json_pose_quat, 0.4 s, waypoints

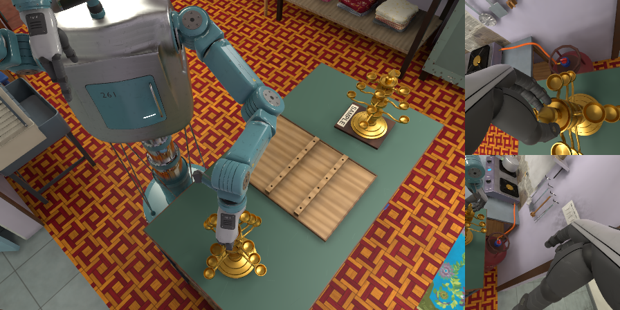R 287 -30 1455, 0 0 -100, 100 0 0, 72, tips 15 -12 123, 15 105 124, 6 43 74. L 545 250 1105, -33 10 -94, -90 27 34, 30, tips 15 -24 124, 24 -70 126, 6 -69 125. Base. Camera 865 263 1939, -54 3 -84, 15 99 -7
{"right": {"position": [0.287, -0.030, 1.455], "rotation": [0.000, 0.707, 0.707, 0.000], "gripper": 0.072, "thumb": [0.015, -0.012, 0.123], "index": [0.015, 0.105, 0.124], "middle": [0.006, 0.043, 0.074]}, "left": {"position": [0.545, 0.250, 1.105], "rotation": [0.103, 0.587, -0.791, -0.139], "gripper": 0.030, "thumb": [0.015, -0.024, 0.124], "index": [0.024, -0.070, 0.126], "middle": [0.006, -0.069, 0.125]}, "base": [0.000, 0.000, 0.000]}

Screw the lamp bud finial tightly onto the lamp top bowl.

{"right": {"index": [0.015, 0.106, 0.124], "middle": [0.006, 0.044, 0.074]}, "left": {"position": [0.545, 0.251, 1.105], "rotation": [0.162, 0.850, -0.492, -0.095], "index": [0.024, -0.070, 0.125]}}
